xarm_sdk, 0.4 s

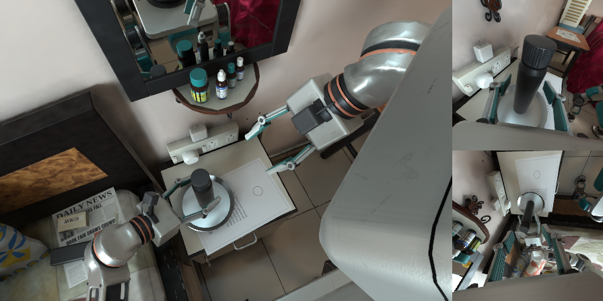R 512 32 348, 16 47 -87, -95 -16 -26, 70. L 552 167 133, 31 -85 -43, -94 -34 0, 82. Camera 334 188 816, 40 -16 -90, -38 -92 0
right.set_servo_cartesian([512.3, 31.7, 347.9, -163.3, 25.1, -73.4])
right.set_gripper_position(412)
left.set_servo_cartesian([552.5, 166.8, 132.8, 179.9, -64.8, -70.0])
left.set_gripper_position(481)

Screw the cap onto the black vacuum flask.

right.set_servo_cartesian([512.4, 31.5, 348.1, -163.3, 25.1, -73.4])
left.set_servo_cartesian([546.4, 183.0, 135.8, 180.2, -64.0, -70.2])
